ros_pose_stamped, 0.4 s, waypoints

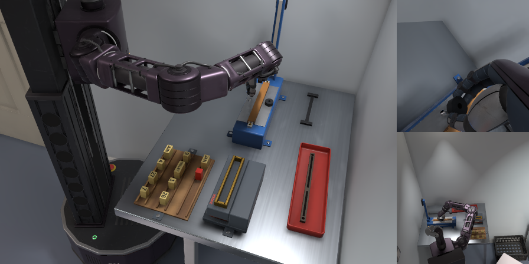R 504 -95 103, 0 0 -100, 3 100 0, 18, tips 13 24 104, 21 55 105, 5 55 105, -8 36 47, -18 35 43. Base. Camera 350 -996 778, 0 73 -68, 100 1 0
pose: {position: {x: 0.5035, y: -0.0951, z: 0.1033}, orientation: {x: -0.015, y: -1.000, z: -0.001, w: 0.001}}
gripper: {position: 0.0181}
thumb: {thumb_x: 0.0129, thumb_y: 0.0245, thumb_z: 0.1037}
index: {index_x: 0.0208, index_y: 0.0549, index_z: 0.1051}
middle: {middle_x: 0.0052, middle_y: 0.0555, middle_z: 0.1049}
ring: {ring_x: -0.0081, ring_y: 0.0359, ring_z: 0.0469}
little: {little_x: -0.0183, little_y: 0.0350, little_z: 0.0425}
base: {forward: 0.0000, left: 0.0000, turn_left: 0.000}

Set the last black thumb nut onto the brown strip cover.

pose: {position: {x: 0.5034, y: -0.0959, z: 0.0879}, orientation: {x: -0.015, y: -1.000, z: -0.001, w: 0.001}}
gripper: {position: 0.0036}
thumb: {thumb_x: 0.0139, thumb_y: 0.0417, thumb_z: 0.0978}
index: {index_x: 0.0191, index_y: 0.0455, index_z: 0.1024}
middle: {middle_x: 0.0050, middle_y: 0.0468, middle_z: 0.1018}
ring: {ring_x: -0.0082, ring_y: 0.0361, ring_z: 0.0466}
little: {little_x: -0.0180, little_y: 0.0350, little_z: 0.0425}
